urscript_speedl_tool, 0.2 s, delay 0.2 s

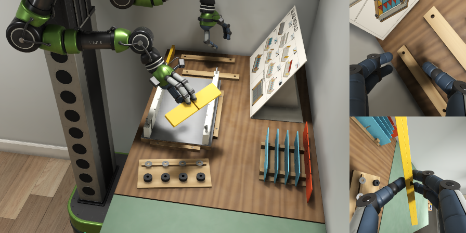R 41 750 965, 67 32 -68, 7 -93 -36, 6, tips 0 -10 144, 12 13 146, -12 13 146. L 191 850 1500, 47 88 3, -72 40 -56, 48, tips 0 33 145, 12 -32 147, -12 -32 147. Base. Camera 1833, 0 64 76, 100 0 0

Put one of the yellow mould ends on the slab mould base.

speedl(in_tool([0.023, -0.023, -0.054, 0.14, 0.71, -1.14]), a=5) # right
rq_move(255) # right
set_thumb([0.000, 0.000, 0.000]) # right
set_index([0.000, 0.000, 0.000]) # right
set_middle([0.000, 0.000, 0.000]) # right
speedl(in_tool([0.000, 0.000, 0.000, 0.00, 0.00, 0.00]), a=5) # left
rq_move(158) # left
set_thumb([0.000, 0.000, 0.000]) # left
set_index([0.000, 0.000, 0.000]) # left
set_middle([0.000, 0.000, 0.000]) # left
set_base([0.000, 0.000, 0.00])
